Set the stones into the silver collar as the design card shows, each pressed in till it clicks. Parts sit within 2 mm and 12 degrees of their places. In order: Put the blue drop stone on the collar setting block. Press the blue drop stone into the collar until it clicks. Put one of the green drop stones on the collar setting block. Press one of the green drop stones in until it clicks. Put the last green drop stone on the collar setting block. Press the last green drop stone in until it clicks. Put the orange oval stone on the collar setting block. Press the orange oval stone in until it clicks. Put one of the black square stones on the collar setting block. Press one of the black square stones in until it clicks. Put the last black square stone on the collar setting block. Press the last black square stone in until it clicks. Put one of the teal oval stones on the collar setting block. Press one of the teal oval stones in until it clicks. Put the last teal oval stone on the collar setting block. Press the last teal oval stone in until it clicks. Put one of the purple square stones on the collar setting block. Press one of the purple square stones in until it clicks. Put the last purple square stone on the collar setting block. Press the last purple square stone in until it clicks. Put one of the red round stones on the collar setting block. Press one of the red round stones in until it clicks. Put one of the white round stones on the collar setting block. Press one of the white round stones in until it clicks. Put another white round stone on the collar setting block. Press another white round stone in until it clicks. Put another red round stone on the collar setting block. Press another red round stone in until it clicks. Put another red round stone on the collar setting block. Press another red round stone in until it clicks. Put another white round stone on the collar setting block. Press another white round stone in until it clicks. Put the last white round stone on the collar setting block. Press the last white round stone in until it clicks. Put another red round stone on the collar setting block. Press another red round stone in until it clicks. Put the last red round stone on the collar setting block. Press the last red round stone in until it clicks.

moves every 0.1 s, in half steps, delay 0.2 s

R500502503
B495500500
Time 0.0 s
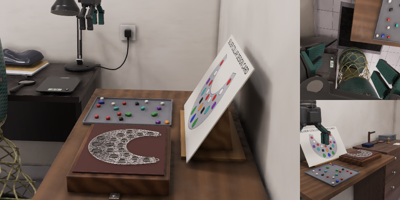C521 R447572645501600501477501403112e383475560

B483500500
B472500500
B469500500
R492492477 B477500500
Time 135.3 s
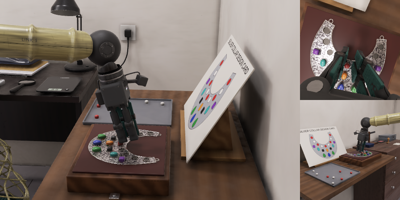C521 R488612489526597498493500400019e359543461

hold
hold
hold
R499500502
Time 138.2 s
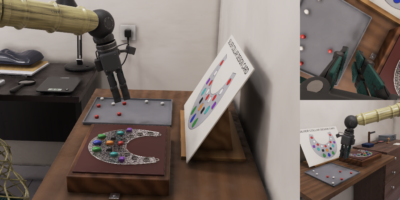C521 R479609560526597503514499401021e380528481

R485532608500488500500e554496552
R486534589500488500500e547504545
R490536567503490500500
R494536545503492500500
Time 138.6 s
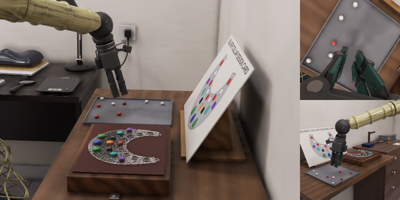C521 R475617587525597505524499403021e391527493

R497530525
R497520510500498500500
R500508503
R500502500
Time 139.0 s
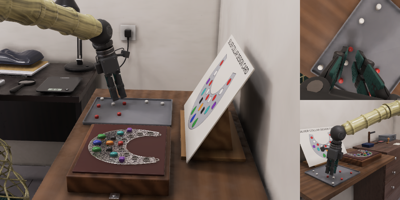C521 R474623594525597507527500404021e396528497

hold
hold
hold
hold
hold
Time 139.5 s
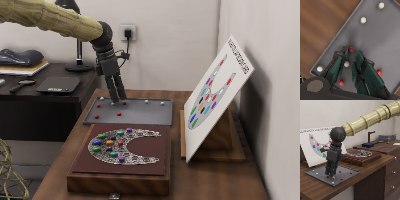C521 R474623594525597507528500404021e396528497

R500500500
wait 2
R499504502
R498510503
R498514503
R499514502e504512495
R498510499e504512495
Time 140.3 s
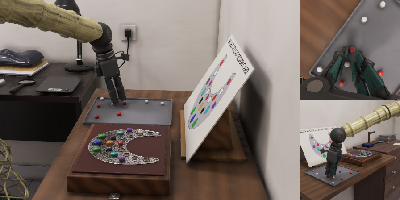C521 R474625594525597507528500404021e396529498

R498508499
hold
R500504503
R502502501500500500487
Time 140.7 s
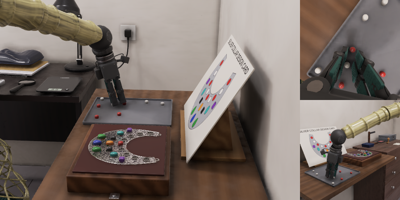C521 R474627594525597507528500404021e397530497

R500500500
hold
hold
hold
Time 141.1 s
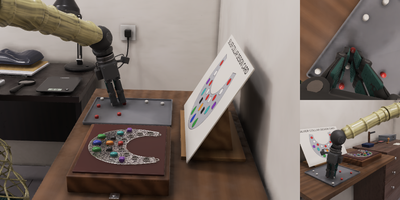C521 R474627594525597507528500404013e397530497

hold
R500488500
R501472496
R505456474
R508446446e461494461
R512446417e450504443
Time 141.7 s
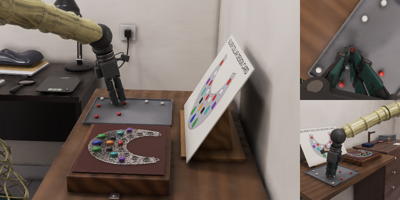C521 R474623593525597507528500404013e394528496

R516456398e445510437
R519466387e444514438
R519472384e444516441
R519478384500500500500e448520446
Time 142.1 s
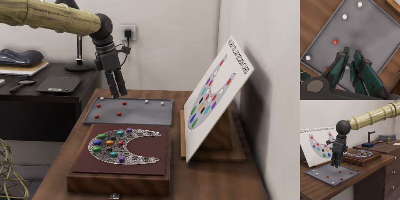C521 R477612571525597507528500404013e383530483

R519482384e450522450
R520486383e453522455
R520488383e457522461
R520492383e460524463
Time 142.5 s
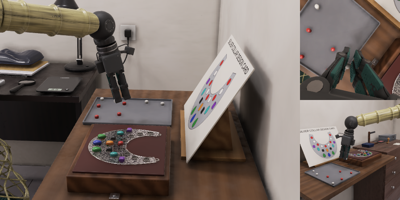C521 R481609549525597508528501404013e372535472

R520496383e465528467
R519498384e469524472
R517502386e472524474
R516506398e478522479
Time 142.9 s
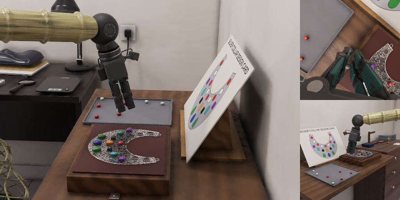C521 R485607520525597508528501404013e364541464

R514512414e485522484
R510518436
R508520456
R505518476
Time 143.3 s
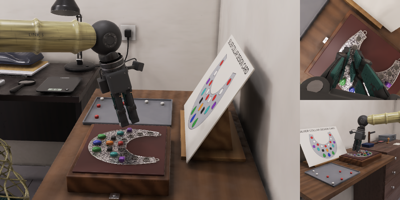C521 R488609502524597508528500404013e360546460

R500516493
R500510500
hold
hold
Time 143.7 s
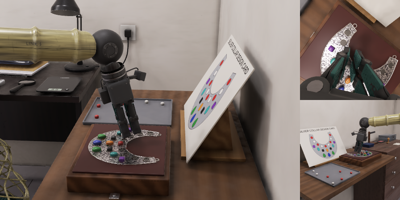C521 R488613497525597507528500404013e360547460

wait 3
R500498503
hold
hold
R499500502
hold
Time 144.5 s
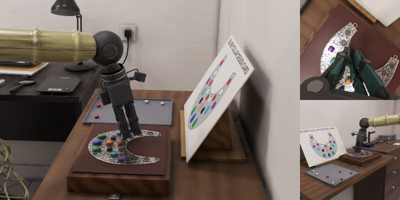C521 R489613497525597507527500404013e360547460

hold
R499502502
R499504502
R499506502
R500506503
R500504503
R499504502500498500500
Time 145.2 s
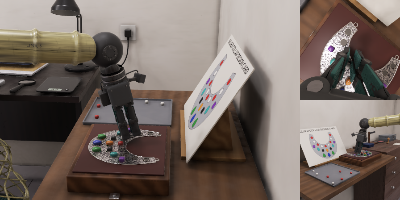C521 R488615498525597507527500404013e360547460

hold
hold
R499500502500500500510
R499500502500500500505
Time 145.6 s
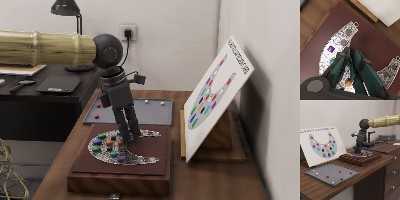C521 R489615498525597507528500404013e360547460

hold
hold
hold
R502490501
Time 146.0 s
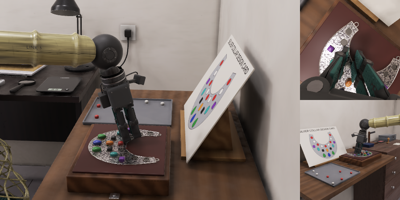C521 R488615498525597507528500404018e360547460

R503484502
R505482504
R508488503
hold
